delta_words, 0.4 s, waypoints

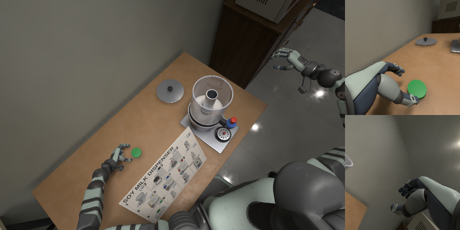R 427 621 524, -54 70 48, -45 -71 53, 32, tips 12 16 104, 18 62 105, 4 61 105, -10 62 102. L -261 959 206, 59 78 21, 32 1 -95, 65, tips 12 0 105, 20 -78 105, 6 -78 105, -8 -34 55. Base. Camera 1030, -2 91 41, 100 3 0

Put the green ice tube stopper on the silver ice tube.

R right 0 open 1t500499500i500500500m500500500r500500500 L right 26 down 49 away 12 open 5t500503500i500497500m499497500r500500500 B500500500
